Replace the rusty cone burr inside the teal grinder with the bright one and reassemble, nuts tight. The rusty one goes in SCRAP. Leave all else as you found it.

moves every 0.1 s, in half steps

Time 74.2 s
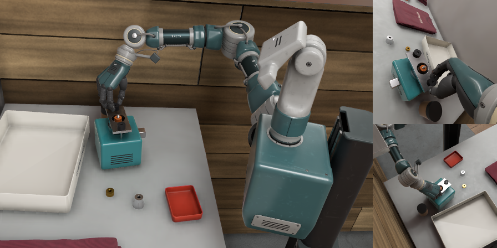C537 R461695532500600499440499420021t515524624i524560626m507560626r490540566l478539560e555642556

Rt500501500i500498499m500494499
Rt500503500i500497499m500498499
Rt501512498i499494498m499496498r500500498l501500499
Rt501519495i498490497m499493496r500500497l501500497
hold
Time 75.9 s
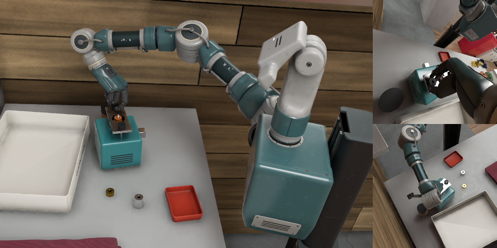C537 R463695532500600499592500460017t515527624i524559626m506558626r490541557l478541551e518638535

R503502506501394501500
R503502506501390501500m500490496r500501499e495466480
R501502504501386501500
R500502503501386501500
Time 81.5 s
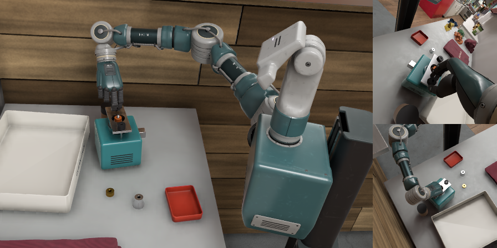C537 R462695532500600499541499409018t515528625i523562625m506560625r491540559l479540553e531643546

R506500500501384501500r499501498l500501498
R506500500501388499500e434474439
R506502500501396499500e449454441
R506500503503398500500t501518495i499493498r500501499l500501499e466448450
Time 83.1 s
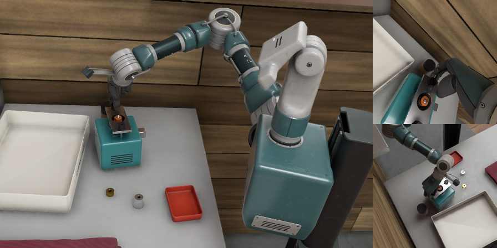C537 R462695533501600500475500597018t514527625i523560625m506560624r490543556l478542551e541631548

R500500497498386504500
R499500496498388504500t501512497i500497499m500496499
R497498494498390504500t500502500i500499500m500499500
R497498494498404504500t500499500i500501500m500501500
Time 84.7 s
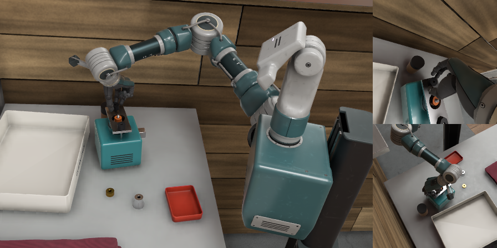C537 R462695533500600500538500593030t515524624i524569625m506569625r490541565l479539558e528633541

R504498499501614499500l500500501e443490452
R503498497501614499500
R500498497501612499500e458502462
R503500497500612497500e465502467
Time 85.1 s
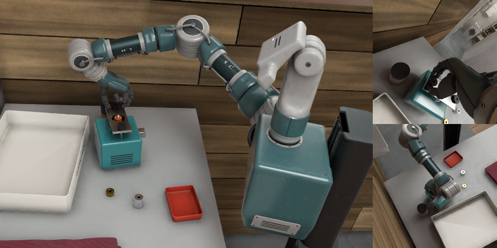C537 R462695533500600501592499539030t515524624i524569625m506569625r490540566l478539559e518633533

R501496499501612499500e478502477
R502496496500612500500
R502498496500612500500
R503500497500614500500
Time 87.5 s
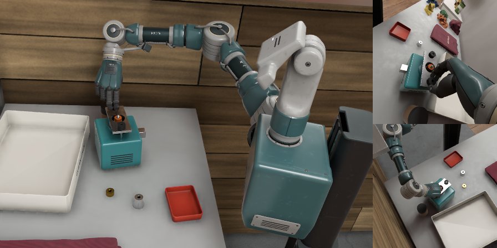C537 R462695532500600500507500400017t514528624i523561625m506558626r491540561l480539555e540642551

R507500499500388500500r500500497l500500498
R508500500500386500500e408500441
R507500502501386501500t501517495r500500497l500501498
R507502502503390500500t501515496i499494498m499491496e436466439
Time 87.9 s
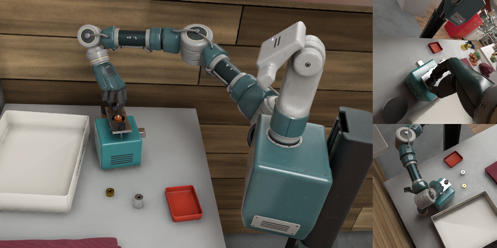C537 R462695532500600499575500434017t514528624i524561625m506558626r491540558l479540553e523642540

R507502504503396500500t501517495i499493497m499490495r499501498l500501498e451450442
R506502506503398500500t502517495l500501499e467450451
R506502506500394500500i499493498l500501499e484464468
R504502507500390500500r500501499l500501499e499470484
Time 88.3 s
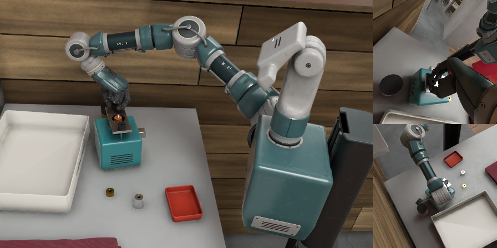C537 R463695532500600500600500490017t513527624i524561624m506558625r490541557l478541552e516633531

R503502506501388501500e511470497
R501502507500386503500
R501502507500386503500i499494498m500491496r500502499
R500502506500386503500
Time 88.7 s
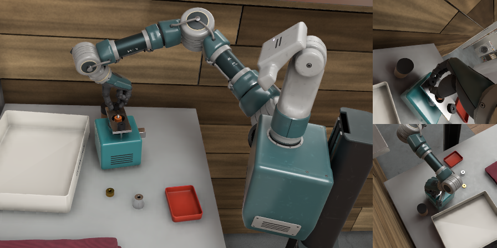C537 R463695533501600500571499570017t512526624i523560624m506557625r490542556l478541551e521627533

R498502504500388503500e554476531
R497502503500386503500e564494544
R497502500498386504500e573526563
R496502498497386503500e583550573
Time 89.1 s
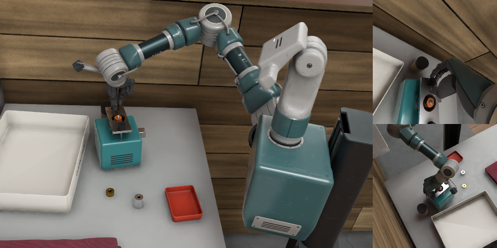C537 R463695534501600500502500600017t513526624i523559624m506557625r490543556l478541551e533626541

R497502497498386504500e590558569
R496500496498386504500t503519495i499496499m500494497
R496500493498386504500
R497500491498386504500t501511497i500497499m500496498
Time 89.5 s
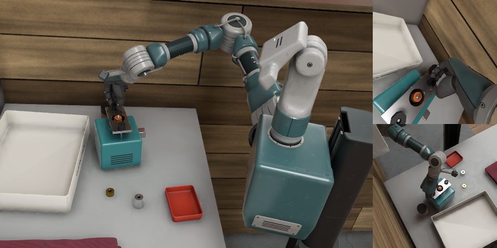C537 R462695534501600501432500573017t514526624i523560625m506557625r490543556l478541551e550636553

R499498490497388506500t500501500i500499500m500499500
R499498490497404506500t499498500i500500499m500501500
R499498490498444504500t499498500i500501500
R500498492499496501500t500498500i500502500m500502500
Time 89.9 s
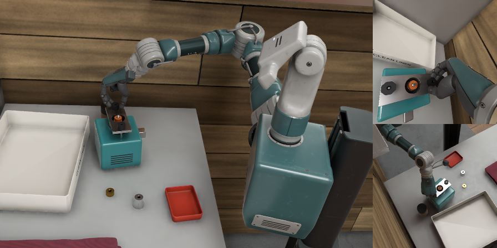C537 R461695534500600501404500529021t513524624i524562625m506559625r490543556l478541551e562643558

R503498494499552501500t500497500i500502500m500502500
R506498497500592500500t501496500i500505501m500509500r500499502l500499502
R506498497501610499500t501498500i500505500m500511499r500498506l500498505
R503498497501614499500t501501500i500505500r500499505
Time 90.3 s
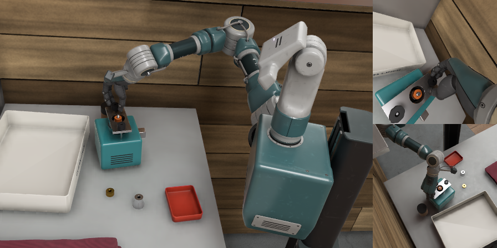C537 R462695533500600500438500578032t514521624i524567625m506569625r490541560l478540554e553639555

R501498499501616499500t501503500i500503500m500503500r500499503
R503498500501616499500m500499501r500498503l501500502e405472452
R503498500501616499500r500498504
R503498500503614497500r500499503l501500502e418486448
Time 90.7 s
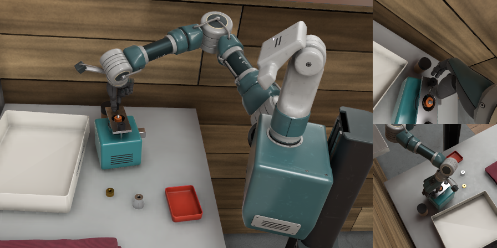C537 R462695533499600500511500599031t515524624i524569625m506570626r490539564l479539557e535633546

R503498497501614499500r500500502l500500502
R503498497501614499500e433496450
R503498497501614499500r500501501l500500502e443492452
R501496499501614499500e450496456
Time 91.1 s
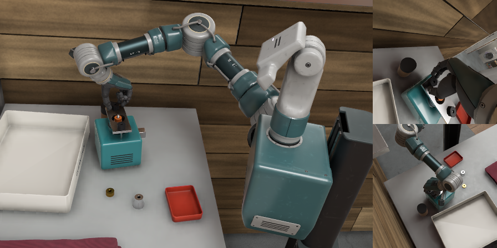C537 R462695533500600500572500570030t515524624i524569625m506569626r490540565l479539559e522632536

R503498497501612499500e457502464
R503500497500612497500e468504470
R502498496501612499500e475508480
R502498496500614500500
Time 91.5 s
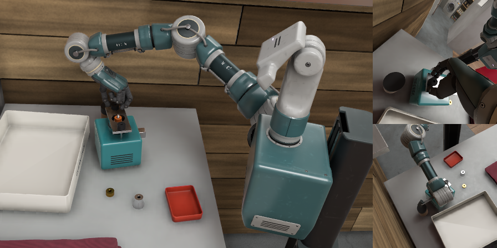C537 R462695533501600501599499490030t515524624i524569625m506569626r490540566l479539560e516632531

R502498496500612500500
R503498497500612500500
R503498497500612500500
R502498496500614500500e561520558
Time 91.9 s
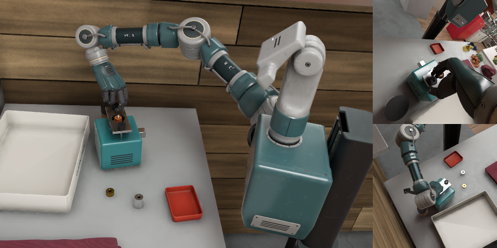C537 R462695533501600500564500423030t515524624i524569625m506569626r490540566l479539560e520636537

R502498496500614500500
R503498494500614500500t500505500i500496500m500495500e595522567
R503496494500612500500m500494500
R502498493500612500500t500505500i500496500m500494500
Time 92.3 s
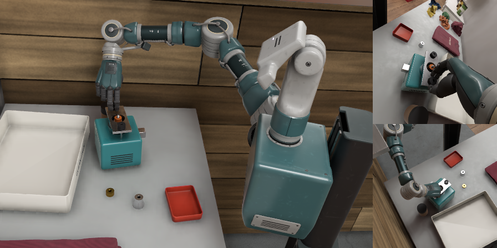C537 R462695533501600500491500400023t515527624i524565625m506565626r490540566l479539560e538639549

R499498493500612500500t500505500i500496500m500494499e605518544
R499498493500596503500t501500500i500496500m500494499
R500496494500556503500t501500500i500495500m500494500
Rt502505499i500499500m500499500
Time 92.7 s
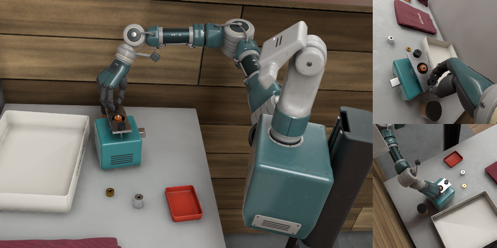C537 R462695532500600499441499420020t514526625i524562626m506560626r490540566l479539560e554641556

R500498494501502501500t502514497i499498499m500497498r500500499l500500499
Rt503521494i499496498m500495496r500500497l501500497
Rt503522494i499494498m500494497
R502498496500496500500t503522494i499492498m500493497r500500497
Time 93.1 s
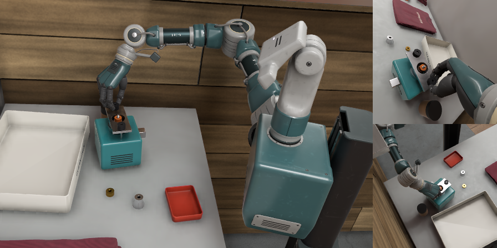C537 R462695533500600499440499420018t514528625i524562625m506560625r490540563l479539557e555641556

R503498494501464501500t503524492i499491497m500491496r500500497l500500498
R503498494501424501500t503524492i498490497l500500498
R503500494501394501500m499490495r500500497l500500498
R504498493500386500500i498490496r500500497l500501498
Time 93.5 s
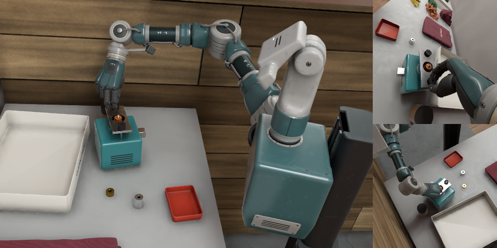C537 R462695533500600500478500402017t514529625i523562625m507560625r491540560l479539555e544641552

R506498494500384500500e391500446
R506500497499384501500i499489496m500491496r499501498l500501498e401502442
R507500499500384503500
R507500499501384501500
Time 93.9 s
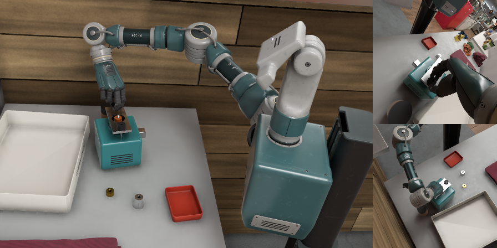C537 R462695532499600499562500422017t514529624i524562625m506560625r490541558l478541552e526641542

R508500500501388499500r500501499l500501498e436472439
R507502502501394499500e449452441
R506500503500394500500e470450451
R507502504500392500500i498490497r500501499
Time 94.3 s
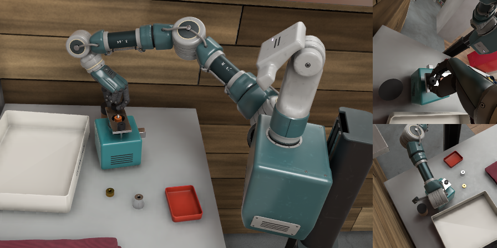C537 R462695532500600500599500485017t513529624i524562625m506560625r490542557l478542551e516634532

R506502506500388500500
R504502504501388501500e514470500
R503502506500386503500
R503502506500386503500
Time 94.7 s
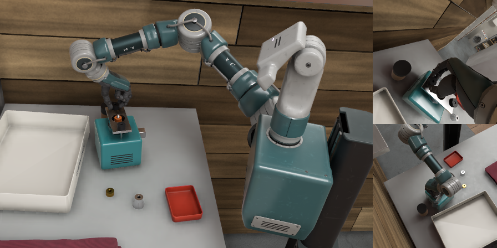C537 R463694533500600500587500550017t513529625i523561625m506560625r490542556l478542551e519627532

R501502504500386503500e546474525
R501502504500388503500
R500502503499386501500e565502548
R499502501499386501500e575534567
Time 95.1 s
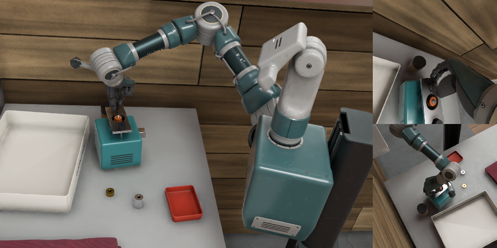C537 R462694533501600500517500599017t514528625i523561625m506559624r490542556l478542551e530624539

R497502500500386503500e583556573
R497500500498388504500
R497500497498386504500
R496500496498386504500
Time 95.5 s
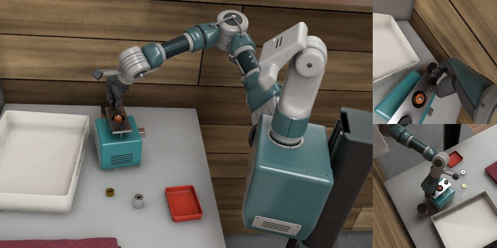C537 R462694534501600500452500588017t514528625i523561625m506559624r490542556l478542551e547633551

R497498494498386504500
R499496493498390504500
R499492493497414506500t503526491i499492497m499493497r500501500
R499488493497454506500
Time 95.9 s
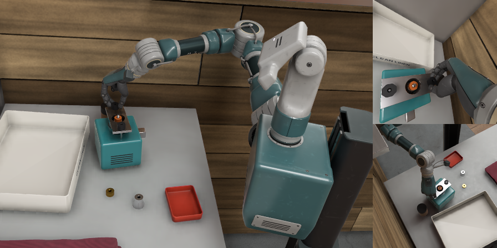C537 R462694534500600500405500530017t514529624i524561625m506560625r490543556l478542551e562642557

R500482494
R499478496
R499480496
R500488497500500500500t504522492i498488496m500491496
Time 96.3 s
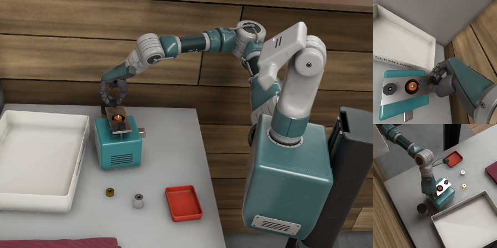C537 R461691533499600500404500528015t514532624i525564625m505560625r490543556l478542551e563642557

hold
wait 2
R502498496
R502496496
R502490490
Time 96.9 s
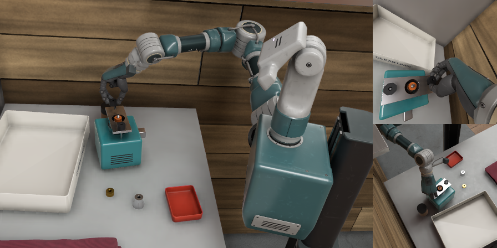C537 R461691533500600500404500528015t514532624i525564625m505560625r490543556l478542551e563642557

R502486482500502500500t503520493i496486495
R501484469500504500500
R500486453500506500500
R500488436500508500500e469472488
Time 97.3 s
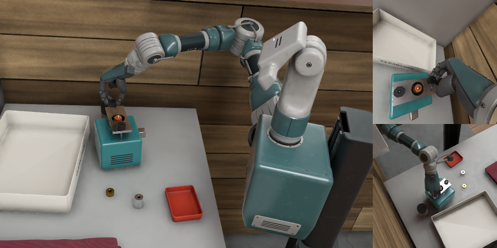C537 R461688526499600499405500531015t514532624i524564625m505560625r490543556l478542551e561640557

R499494424500510500500
R499500415501510499500
R499508409501512499500
R499518409500512500500
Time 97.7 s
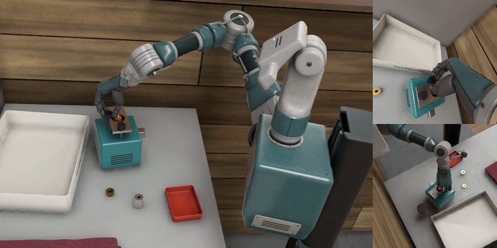C537 R460688512500600500407500537015t515532624i524564625m505560625r490543556l478542551e551633553

R501532408500512500500e433476467
R499548409499512499500e425482461
R499562409499512499500e415490454
R499572409499512499500
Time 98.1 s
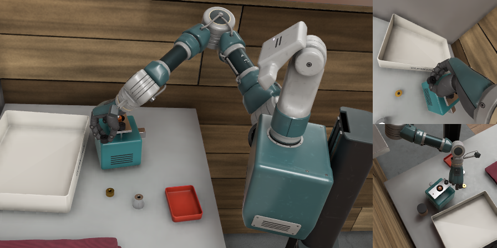C537 R460699492500600499411500546015t515532624i524564625m505560625r490543556l478542551e536629545

R501576411500512500500t501520493
R501578414500512500500
R501576417500512500500
R500574428500510500500
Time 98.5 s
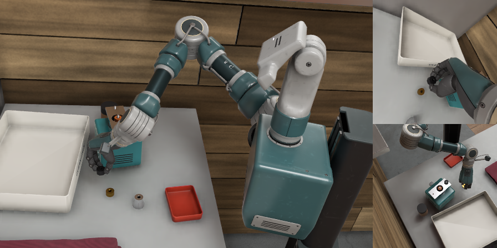C537 R459713477500600500414500552015t514532624i524564625m505560625r490543556l478542551e517633533

R500572439500508500500
R501568458500506500500
R501560469500504500500
R502550482
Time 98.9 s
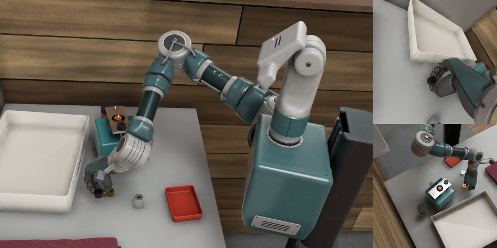C537 R459728467500600500417500556015t514532624i524564625m505560625r490543556l478542551e507641523

R503540489e485520484
R502526496
R500516497
R501508499
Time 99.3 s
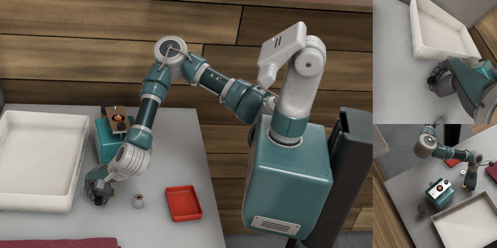C537 R459733466500600499417500556015t514532624i524564625m505560625r490543556l478542551e504645521

R501504499t502515496i498489497m500494498
R501502499t500505499i499496499m500498499
Rt500499500i500501500m500501500
Ri500502500m500502500
